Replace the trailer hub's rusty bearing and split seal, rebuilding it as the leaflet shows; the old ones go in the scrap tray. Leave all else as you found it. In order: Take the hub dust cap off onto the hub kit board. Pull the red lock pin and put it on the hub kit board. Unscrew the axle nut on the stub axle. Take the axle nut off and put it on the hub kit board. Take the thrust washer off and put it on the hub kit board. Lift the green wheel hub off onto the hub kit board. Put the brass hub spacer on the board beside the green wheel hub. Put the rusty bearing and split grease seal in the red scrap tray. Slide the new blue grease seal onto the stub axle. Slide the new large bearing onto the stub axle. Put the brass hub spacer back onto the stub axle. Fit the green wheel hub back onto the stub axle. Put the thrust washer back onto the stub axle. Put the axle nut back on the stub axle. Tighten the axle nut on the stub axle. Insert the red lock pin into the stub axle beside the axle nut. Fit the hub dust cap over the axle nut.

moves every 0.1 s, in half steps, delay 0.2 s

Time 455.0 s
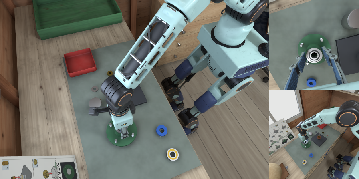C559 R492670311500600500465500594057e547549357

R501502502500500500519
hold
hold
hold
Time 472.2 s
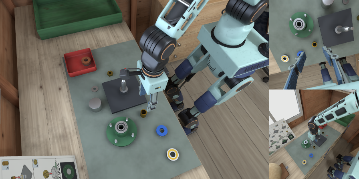C559 R520646326499600500465499594062e570521371

R545542450
R533546464
R521548479
R513550487
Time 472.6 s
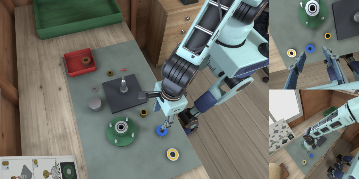C559 R532655313499600501465499594062e571525362

R507550492
R504548495
R500540497
R498528501
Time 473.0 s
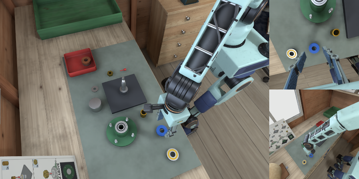C559 R534666311500600500465500594062e568530357

hold
R500502500
hold
hold
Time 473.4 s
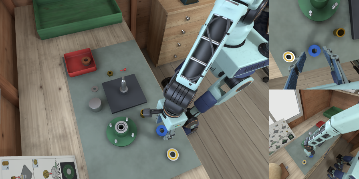C559 R534671311500600500465500594062e566532355

R501510502
R501520504
R500522503
R500516500
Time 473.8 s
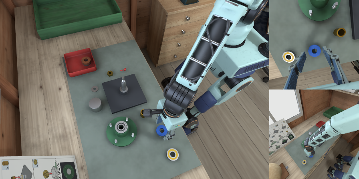C559 R535673311500600500465500594062e566533354

R500508500
R500502500
hold
R500500500500500500478
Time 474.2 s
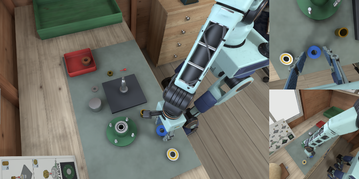C559 R534676311500600500465500594062e565535353

hold
hold
hold
hold
hold
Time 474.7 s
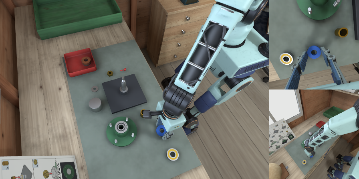C559 R534676311500600500465500594047e565535353

hold
hold
R500474500
R500444500
R496420505
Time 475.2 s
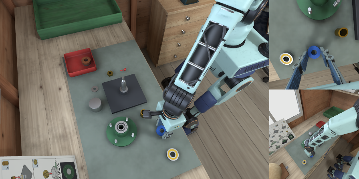C559 R535675311500600500465500594043e566533354

R490410513
R475418529
R458430547
R445448563
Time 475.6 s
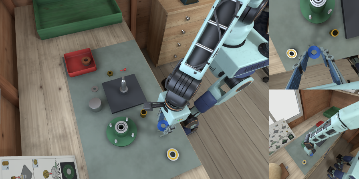C559 R533660312499600500465500594043e570526361

R439464572
R434472575
R431474578
R431472578
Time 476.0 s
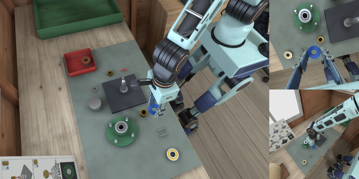C559 R520647327500600500465500594043e570520374

R430472579
R434474575
R438476570
R448482557
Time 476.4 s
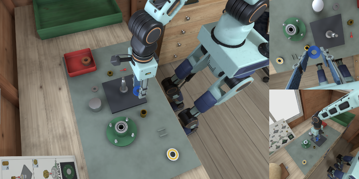C559 R505641344500600500465500594043e566519382

R458490547
R472514532
R483534521
R492546509
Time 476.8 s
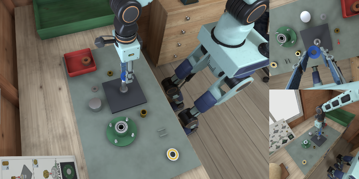C559 R495638356500600500465500594043e562520386

R497544502
R500540500
R500532500
R500518500
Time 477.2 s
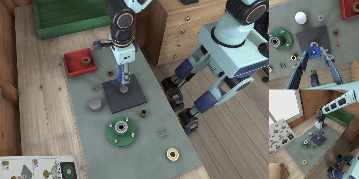C559 R493647358500600500465500594044e557524384

R500506500
hold
hold
hold
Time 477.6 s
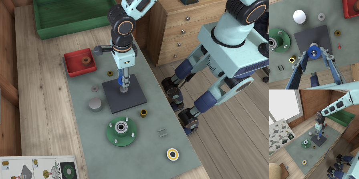C559 R493651358500600500465500594045e556525384

R500502500
hold
R500504500
R500506500
R500506500
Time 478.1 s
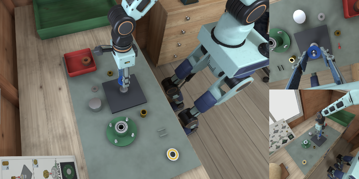C559 R493651358500600500465500594046e556525384

R500506500
R500508500
R500510500
R500512500
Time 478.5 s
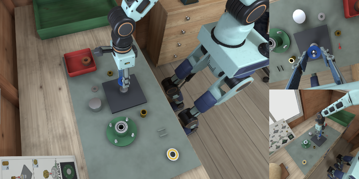C559 R493652358500600500465500594046e555526383

R500512500
R500512500
R500510500
R500510500
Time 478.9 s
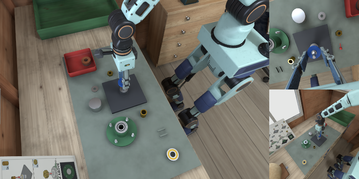C559 R493655358500600500465500594046e554527383

R500510500
R500512500
R500512500
R500512500
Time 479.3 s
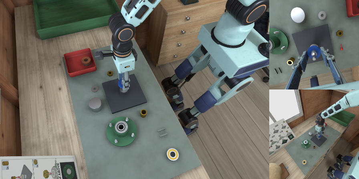C559 R493657358500600500465500594046e553528382

R502510499
R500510500
R500512500
R500512500
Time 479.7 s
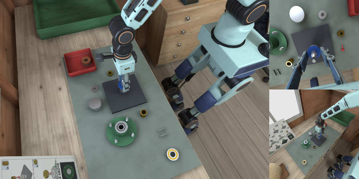C559 R493660358500600500465500594046e552529382

R500512500
R500512500
R500512500
R500510500
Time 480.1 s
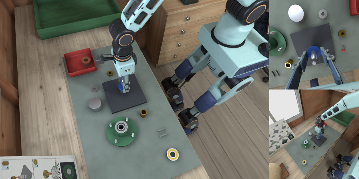C559 R493662358500600500465500594046e551530381

R500510500
R500510500
R500512500
R500512500
